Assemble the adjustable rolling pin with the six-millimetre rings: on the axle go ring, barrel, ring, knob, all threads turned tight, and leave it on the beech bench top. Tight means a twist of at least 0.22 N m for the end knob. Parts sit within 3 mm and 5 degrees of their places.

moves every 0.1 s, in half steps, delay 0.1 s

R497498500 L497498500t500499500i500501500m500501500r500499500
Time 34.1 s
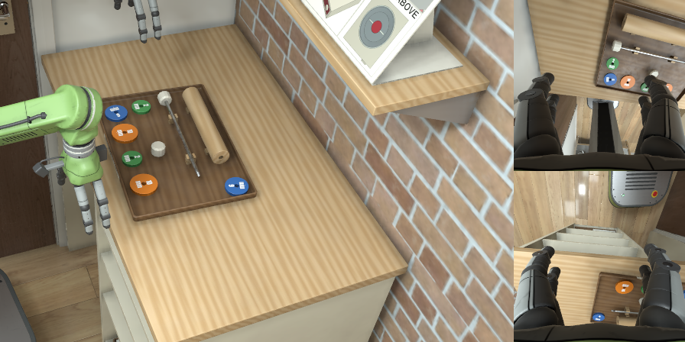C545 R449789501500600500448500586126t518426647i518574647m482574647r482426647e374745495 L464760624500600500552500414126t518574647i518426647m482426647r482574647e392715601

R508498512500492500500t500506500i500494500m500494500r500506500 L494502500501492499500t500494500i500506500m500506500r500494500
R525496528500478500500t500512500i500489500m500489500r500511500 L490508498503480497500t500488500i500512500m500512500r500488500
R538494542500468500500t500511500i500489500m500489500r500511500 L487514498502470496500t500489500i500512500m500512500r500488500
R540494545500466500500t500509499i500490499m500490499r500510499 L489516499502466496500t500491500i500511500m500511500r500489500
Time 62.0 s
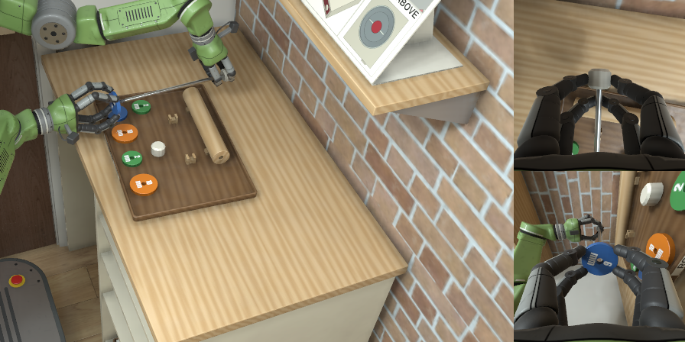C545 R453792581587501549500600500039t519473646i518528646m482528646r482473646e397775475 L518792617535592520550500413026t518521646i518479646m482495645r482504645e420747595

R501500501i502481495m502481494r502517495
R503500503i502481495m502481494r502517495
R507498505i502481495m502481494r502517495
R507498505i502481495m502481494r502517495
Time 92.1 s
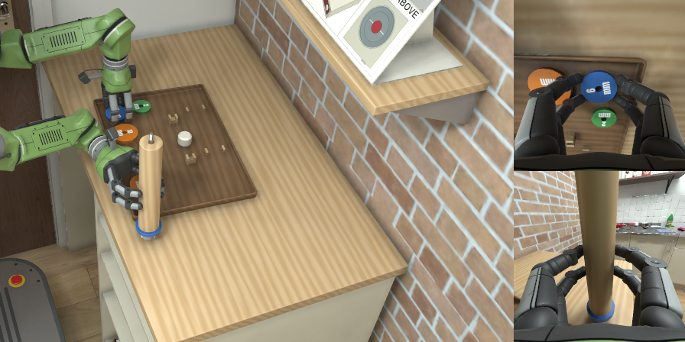C545 R482787507567497426426500433037t519473646i518527646m482527646r482473646e399753499 L454816603501600500464500593045t518530646i518469647m482470647r482532647e378766591

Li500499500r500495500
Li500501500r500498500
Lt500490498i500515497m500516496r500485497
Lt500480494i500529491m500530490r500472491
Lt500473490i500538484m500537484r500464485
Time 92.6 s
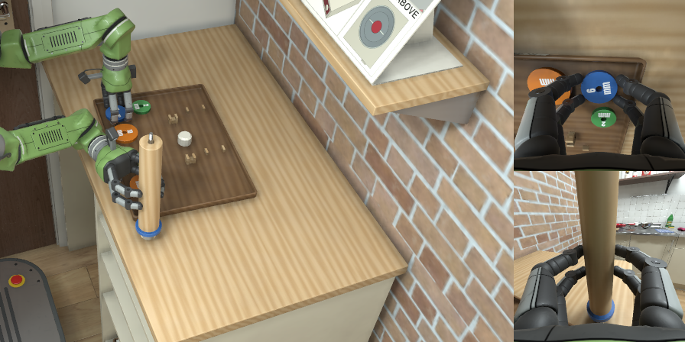C545 R482787507567497426426500433037t519473646i518527646m482527646r482473646e399753499 L454816603501600500464500593044t518530646i518470646m482471646r482529646e378766591

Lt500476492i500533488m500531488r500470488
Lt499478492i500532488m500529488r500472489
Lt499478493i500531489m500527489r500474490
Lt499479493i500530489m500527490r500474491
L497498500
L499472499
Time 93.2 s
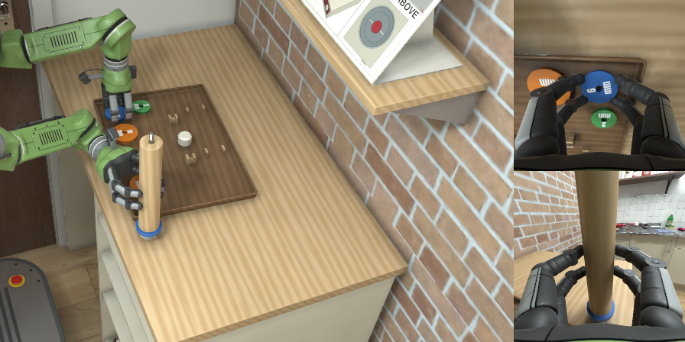C545 R482787507567497426426500433037t519473646i518527646m482527646r482473646e399753499 L454816603500600500465500594041t519529646i518471646m482475646r482526645e379766591

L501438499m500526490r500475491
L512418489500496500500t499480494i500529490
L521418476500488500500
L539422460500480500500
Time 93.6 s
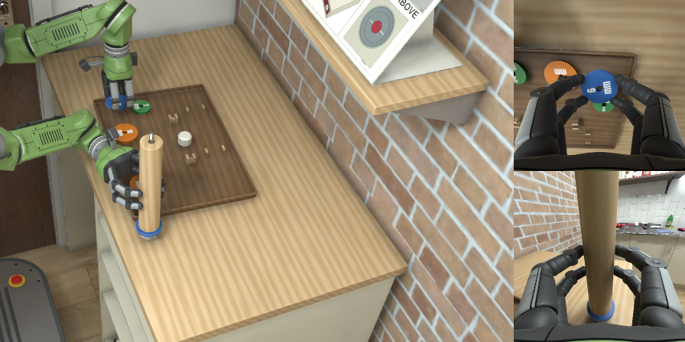C545 R482787507567497426426500433037t519473646i518527646m482527646r482473646e399753499 L455804602501600500462500593041t519529646i518472646m482475646r482526645e381764591

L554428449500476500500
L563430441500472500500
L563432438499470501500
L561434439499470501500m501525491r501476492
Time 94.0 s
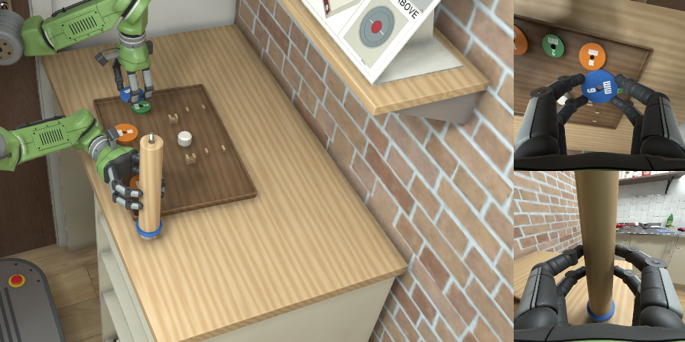C545 R482787507567497426426500433037t519473646i518527646m482527646r482473646e399753499 L466789591500600500446500584041t519529646i518472646m482475646r482526645e393757589

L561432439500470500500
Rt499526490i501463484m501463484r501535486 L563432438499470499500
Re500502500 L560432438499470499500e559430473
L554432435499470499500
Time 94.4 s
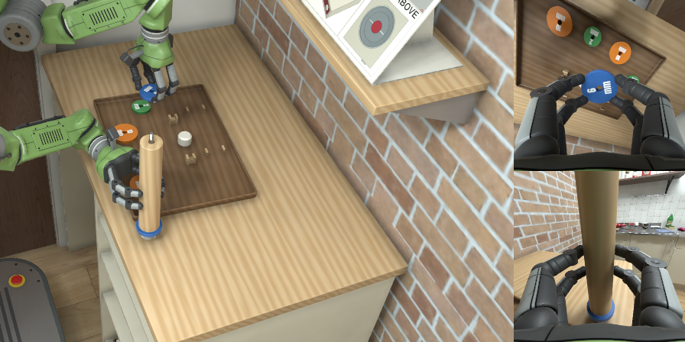C545 R482787507567497426426500433037t519473646i518527646m482527646r482473646e399753499 L480775578500600500429500570041t519529646i518472646m482475646r482526646e406742584

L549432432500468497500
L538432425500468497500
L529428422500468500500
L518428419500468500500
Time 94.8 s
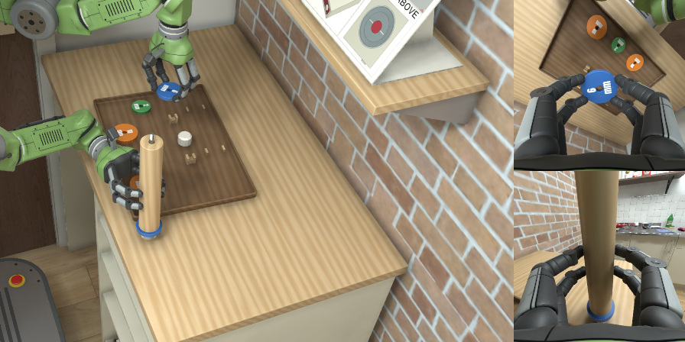C545 R482787507567497426426500433037t518473646i518527646m482527646r482473646e399754499 L489761563500600501415500552041t519529646i518472646m482475646r482526646e417728577

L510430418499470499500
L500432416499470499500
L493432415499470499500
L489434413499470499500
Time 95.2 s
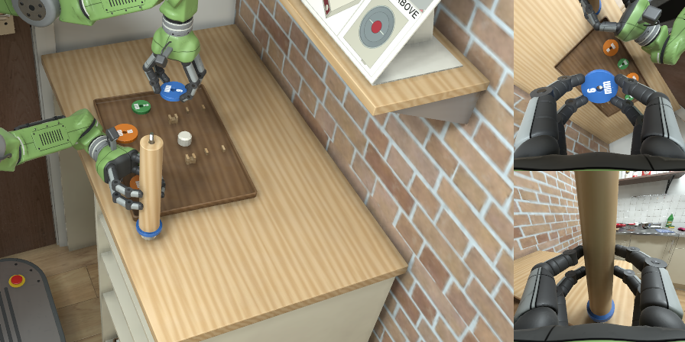C545 R482787507567497426426500433037t518473646i518527646m482527646r482473646e399754499 L491746546500600500405500531041t519529646i518472646m482475646r482526646e422713568

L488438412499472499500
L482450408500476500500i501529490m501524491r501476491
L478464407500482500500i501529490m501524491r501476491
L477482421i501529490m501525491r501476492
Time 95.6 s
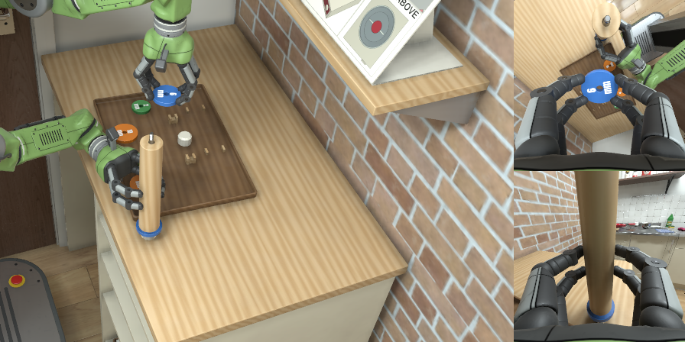C545 R482787507567497426426500433037t518473646i518527646m482527646r482473646e399754499 L488735527500600501401500513041t519529646i518472646m482475646r482526646e423701558

L479494441t499479493i501529490m501525491r501476492
L485500465i501529490m501525491r501476492
L491500481i501529490m501525491r501476492
L495500491i501529490m501525491r501476492
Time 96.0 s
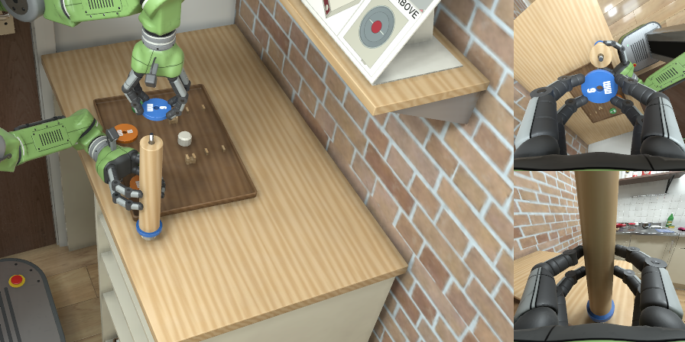C545 R482787507567497426426500433037t518473646i518527646m482527646r482473646e399754499 L484734515500600501401500511041t519529646i518472646m482475646r482526646e422699551

L496500496i501529490m501525491r501476492
Li501529490m502525491r502476492
Li502529490m502525491r502476492
Li502529490m502525491r502476492
Li502529490m502525491r502476492
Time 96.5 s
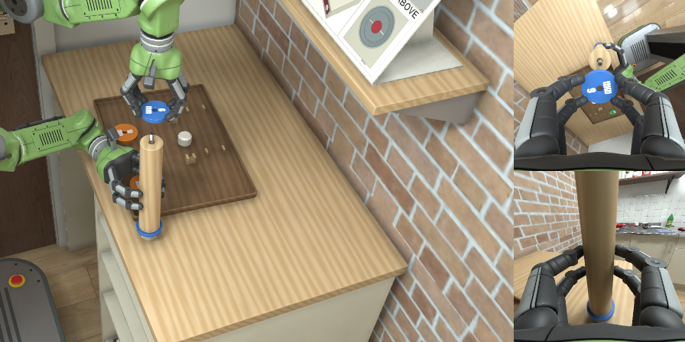C545 R482787507567497426426500433037t518473646i518527646m482527646r482473646e399754499 L484734514500600500401500511041t519529646i518472646m482475646r482526646e422699550

Li502529490m502525491r502476492
Li502529490m502525491r502476492
Li502529490m502525491r502476492
Li502529490m502524491r502476492
Li502529490m502524491r502476492
Li502529490m502525491r502476492
Li502529490m502525491r502476492
Li502529490m502525491r502476492
L497498503i502529490m502524491r502476492
L494498503i502529490m502524492r502476492
Li502529490m502524492r502476492
Li502529490m502525491r502476492
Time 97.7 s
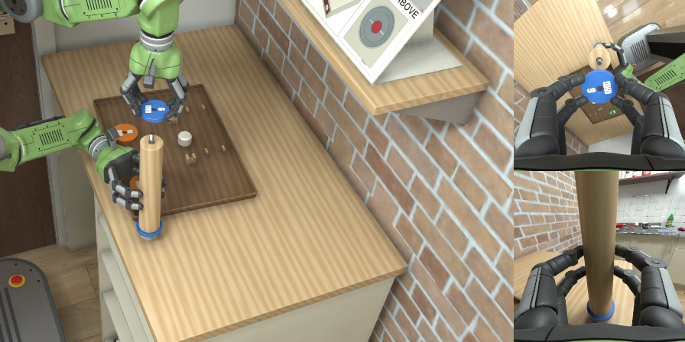C545 R482787507567497426426500433037t518473646i518527646m482527646r482473646e399754499 L484734514500600500401500511041t519529646i518472646m482475646r482526646e421699550

Li502529490m502525491r502476492
Li502529490m502525491r502476492
L497502494i502529490m502524491r502476492
L497508481i502529490m502524491r502476492e500500492
L496512471i502529490m502524491r502476492e501498486
L496514469i502529490m502524491r502476492e499498484
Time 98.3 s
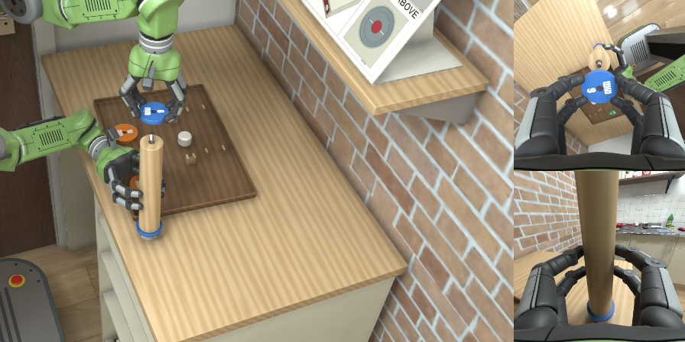C545 R482787507567497426426500433037t518473646i518527646m482527646r482473646e399754499 L483734513500600500401500511041t519529646i518472646m482475646r482526646e421699549

L497514473i502529490m502524491r502476492e501500486
L498512483i502529490m503524491r503476492
L496510493i503529490m503524491r503476492
L496506498i503529490m503524492r503476492
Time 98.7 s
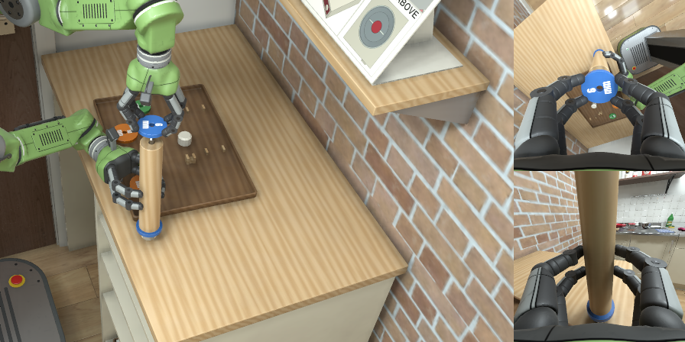C545 R482787507567497426426500433037t518473646i518527646m482527646r482473646e399754499 L483737507500600501401500511041t519529646i518472646m482475646r482526646e421699546

L499504501i503529490m503524492r503476492
Li503529490m503524491r503476492
L499500501i503529490m503524491r503476492
Li503529490m503524492r503476492
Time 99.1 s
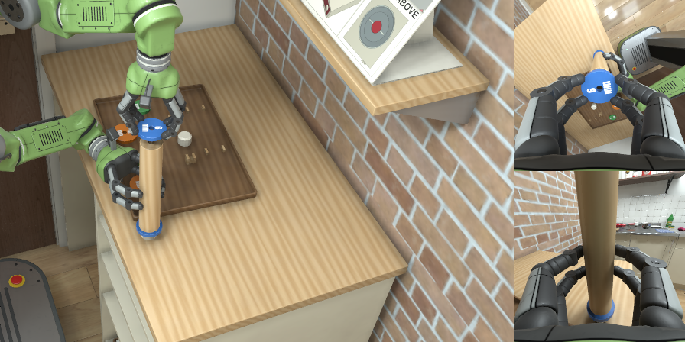C545 R482787507567497426426500433037t518473646i518527646m482527646r482473646e399754499 L483739507500600500401500511041t519529646i518472646m482475646r482526646e421700546

Li503529490m503524492r503476492
Li503529490m503524492r503476492
Li503529490m503524491r503477492
Li503529490m503524491r503477492
Li503529490m503524492r503477492
L497500500i503529490m503524492r503476492
L497502500i503529490m503524491r503476492
L496504501t498479493i503529490m503524491r503477492
L496506501i503529490m503524492r503477492
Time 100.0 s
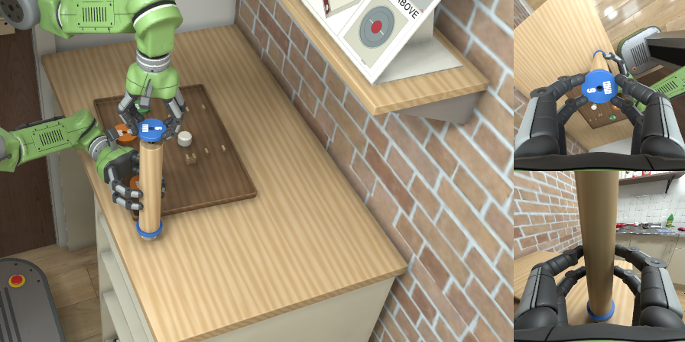C545 R482787507567497426426500433037t518473646i518527646m482527646r482473646e399754499 L483739507500600500401500511041t519529646i518472646m482475646r482526646e421700546

L497506500i503529490m503524492r503477492
L499508501i503529490m503525491r503476492
L499508501i503529490m503525491r503476492
L499508501i503529490m503525491r503476492
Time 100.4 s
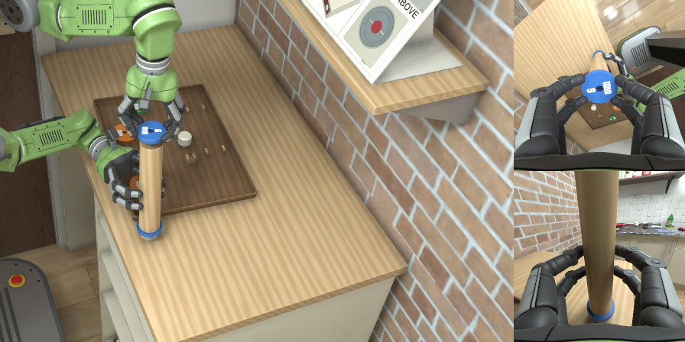C545 R482787507567497426426500433037t518473646i518527646m482527646r482473646e399754499 L483741507500600500401500511041t518529646i518472646m482474646r482526646e421702546

L497508500i503529490m503525491r503476492
L496508501i503529490m503525491r503476492
Rr500536485 L496508501i503529490m503525491r503476492
L499508501i503529490m503525491r503477492
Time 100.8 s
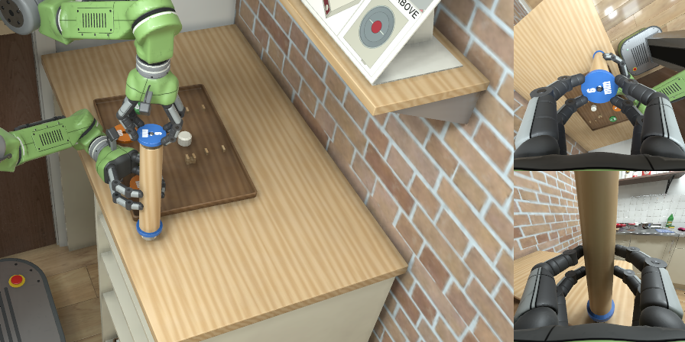C545 R482787507567497426426500433037t518473646i518527646m482527646r482473646e399754499 L483743507500600500401500511041t518529646i518472646m482474646r482526646e421703546

L499508501i503529490m503525491r503477492
L499506501i503529490m503525491r503477492
L499506501i503529490m503525491r503476492
L499506501i503529490m503525491r503476492
